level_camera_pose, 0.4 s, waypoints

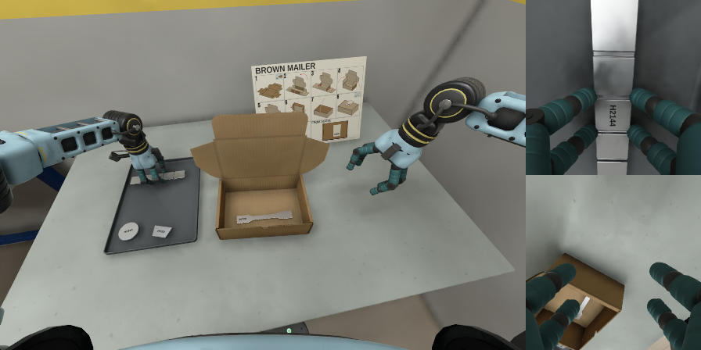R 262 406 314, -26 97 2, 55 17 -82, 62, tips 19 -39 131, 19 39 131, -19 39 131, -19 -40 131. L -366 563 431, 0 100 0, -18 0 98, 26, tips 19 21 130, 19 -22 131, -19 -22 131, -19 21 131. Base. Head 0 52. Camera 1434, 0 79 61, 100 0 0
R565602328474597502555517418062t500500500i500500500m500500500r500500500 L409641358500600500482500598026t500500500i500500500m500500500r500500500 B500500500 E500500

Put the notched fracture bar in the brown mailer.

R565602328474596503555517418062i500499500 L409618352500600500482500598011t500488496i500520493m500519493r500481493
